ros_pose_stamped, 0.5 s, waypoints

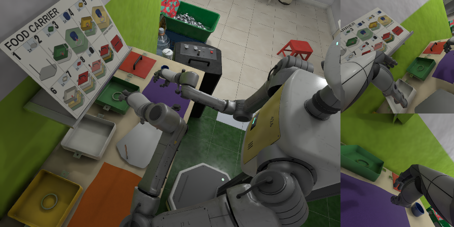R 611 -325 907, 39 -8 -92, 90 -16 40, 27, tips 15 29 134, 25 72 136, 6 72 135, -11 72 131. L 571 41 1135, 28 -13 -95, -86 40 -31, 104, tips 9 10 133, 25 -112 135, 6 -113 135, -11 -113 131. Base. Camera 349 443 1817, 10 -55 -83, -91 -38 14
right_pose: {position: {x: 0.6110, y: -0.3247, z: 0.9070}, orientation: {x: 0.752, y: 0.626, z: 0.130, w: 0.159}}
right_gripper: {position: 0.0271}
right_thumb: {thumb_x: 0.0150, thumb_y: 0.0289, thumb_z: 0.1343}
right_index: {index_x: 0.0247, index_y: 0.0722, index_z: 0.1356}
right_middle: {middle_x: 0.0064, middle_y: 0.0723, middle_z: 0.1355}
right_ring: {ring_x: -0.0112, ring_y: 0.0724, ring_z: 0.1313}
left_pose: {position: {x: 0.5713, y: 0.0413, z: 1.1353}, orientation: {x: -0.532, y: 0.833, z: -0.132, w: 0.083}}
left_gripper: {position: 0.1037}
left_thumb: {thumb_x: 0.0088, thumb_y: 0.0099, thumb_z: 0.1331}
left_index: {index_x: 0.0249, index_y: -0.1124, index_z: 0.1349}
left_middle: {middle_x: 0.0065, middle_y: -0.1126, middle_z: 0.1353}
left_ring: {ring_x: -0.0113, ring_y: -0.1132, ring_z: 0.1313}
base: {forward: 0.0000, left: 0.0000, turn_left: 0.000}

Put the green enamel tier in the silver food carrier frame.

right_pose: {position: {x: 0.6112, y: -0.3260, z: 0.9064}, orientation: {x: 0.752, y: 0.626, z: 0.130, w: 0.158}}
right_gripper: {position: 0.0273}
right_thumb: {thumb_x: 0.0149, thumb_y: 0.0289, thumb_z: 0.1346}
right_index: {index_x: 0.0247, index_y: 0.0721, index_z: 0.1357}
right_middle: {middle_x: 0.0064, middle_y: 0.0724, middle_z: 0.1353}
right_ring: {ring_x: -0.0112, ring_y: 0.0723, ring_z: 0.1314}
left_pose: {position: {x: 0.5717, y: 0.0393, z: 1.1347}, orientation: {x: -0.531, y: 0.833, z: -0.132, w: 0.083}}
base: {forward: 0.0148, left: -0.0382, turn_left: 0.239}
